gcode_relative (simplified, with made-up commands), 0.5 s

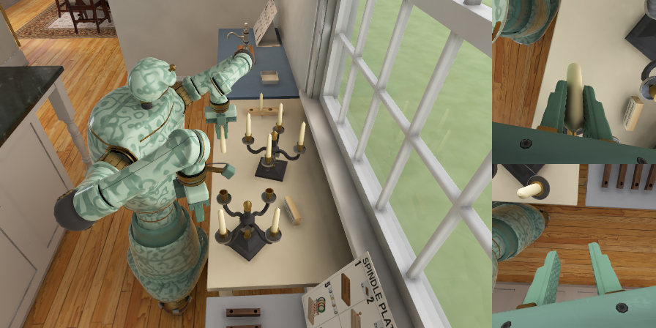R 433 -359 392, 0 0 -100, 58 -82 0, 34. L 336 89 285, 2 -1 -100, 92 40 1, 17. Base. Camera 692 -814 1023, -20 71 -68, 96 28 0

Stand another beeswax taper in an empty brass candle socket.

T2 G91 G1 X38.9 Y-113.0 Z0.4 A-0.3 B-0.6 C-3.2 S14.1
